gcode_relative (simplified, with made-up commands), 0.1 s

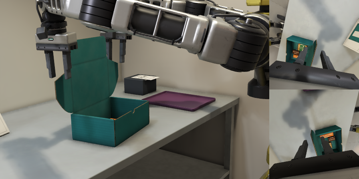R 589 -106 219, 1 7 -100, -100 -1 -1, 44. L 570 213 220, 2 -7 -100, 99 12 1, 44. Base. Camera -148 971 406, 51 -83 -23, -86 -52 -3

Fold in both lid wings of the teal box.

T1 G91 G1 X0.2 Y0.2 Z-6.9
T2 G91 G1 X-0.2 Y0.2 Z-6.9
